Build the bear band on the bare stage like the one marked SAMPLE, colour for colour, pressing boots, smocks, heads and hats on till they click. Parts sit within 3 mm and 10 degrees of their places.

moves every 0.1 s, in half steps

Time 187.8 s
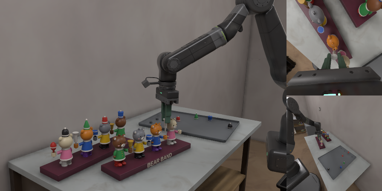C513 R523585508500600500464500593021e596469502

R503504501
hold
hold
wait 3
R504498503
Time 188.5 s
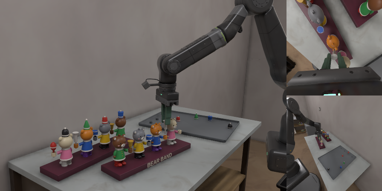C513 R523585508500600500464500593021e596469502

hold
hold
hold
R503504501
R503510501
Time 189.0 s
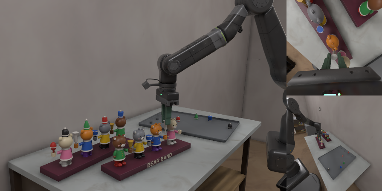C513 R524586509500600500464500593021e595469502

R503514501
R502516499
R502514499
R503512501
